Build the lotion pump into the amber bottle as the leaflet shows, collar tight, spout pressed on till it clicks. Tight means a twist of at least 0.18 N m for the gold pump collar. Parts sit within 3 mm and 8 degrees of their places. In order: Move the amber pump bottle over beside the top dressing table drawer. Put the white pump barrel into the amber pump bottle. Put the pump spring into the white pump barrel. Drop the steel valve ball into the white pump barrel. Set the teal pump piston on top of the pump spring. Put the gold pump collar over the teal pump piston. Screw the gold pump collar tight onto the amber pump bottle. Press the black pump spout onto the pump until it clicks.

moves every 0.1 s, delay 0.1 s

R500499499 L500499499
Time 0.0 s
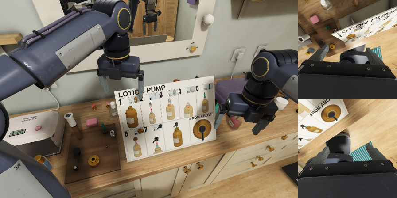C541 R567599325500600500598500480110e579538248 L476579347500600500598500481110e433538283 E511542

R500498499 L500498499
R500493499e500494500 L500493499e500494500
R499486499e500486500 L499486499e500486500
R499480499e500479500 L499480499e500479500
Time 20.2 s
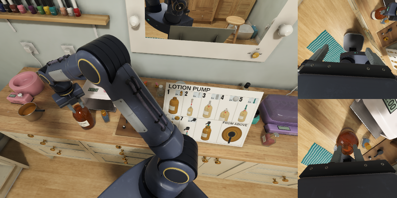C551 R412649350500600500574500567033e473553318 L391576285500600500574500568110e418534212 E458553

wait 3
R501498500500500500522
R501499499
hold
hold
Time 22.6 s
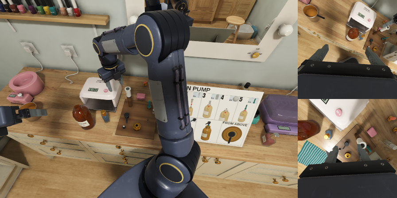C551 R459637375500600499574501568055e504541323 L399607314504581558597482519110e417535207 E458553

R529509516 L509526525515512502500
R516513507 L508526525515511503500
R505511501 L508527524515511503500
L508528524515511502500
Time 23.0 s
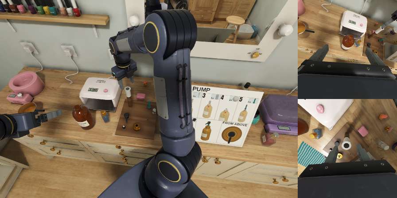C551 R469641381500600499574501568055e508542326 L402618325512568572599484499110e408538214 E458553

R500500499 L509526523515511502500
L509525523516511502500
L509524523516512502500
L508523522516512502500
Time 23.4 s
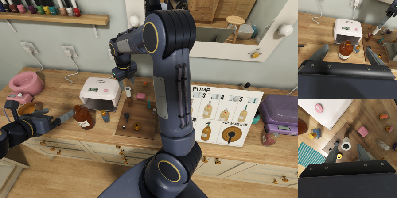C551 R469642381500600500574500568055e508542326 L406630335523553582597489480110e385555220 E458553

L508521518516511503500
L508518514515510502500
L506513510511508502500
L505510506
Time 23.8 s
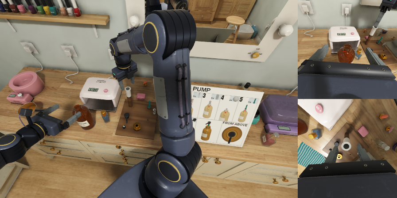C551 R470642381500600500574500567055e508542326 L409638342535536587593498464110e366586222 E458553

L503506503502501500500
L503503501
hold
hold
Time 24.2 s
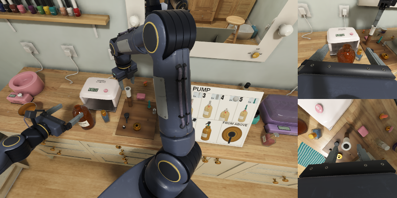C551 R470642381500600500574500567055e508542326 L410641344536533587592500462110e363595223 E458553

hold
hold
hold
L501498499
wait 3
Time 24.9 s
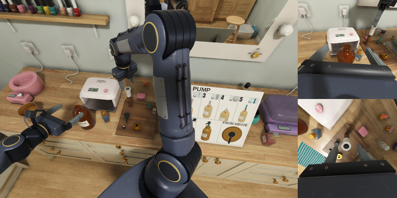C551 R470642381500600500574500567055e508542326 L410640343536534587592500462110e364594223 E458553

R501505497 L503514505
R500511495 L506529512
R500513496 L509542519
R500510498 L509545521
